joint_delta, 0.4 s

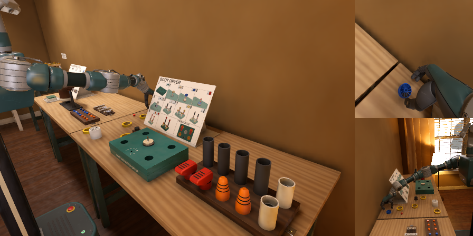R joints 75 2 -87 39 55 -49 41, 756 47 50, 0 0 -100, 99 14 0, 55, tips 15 12 125, 24 81 125, 6 82 125, -10 40 66, -22 39 60. Torso joints 611. Base. Camera -3 -1101 498, 60 70 -37, 74 -67 -5

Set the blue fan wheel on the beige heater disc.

R477487499473487525499499t500500500i500501500m500500500r500500500l500500499 B500500500
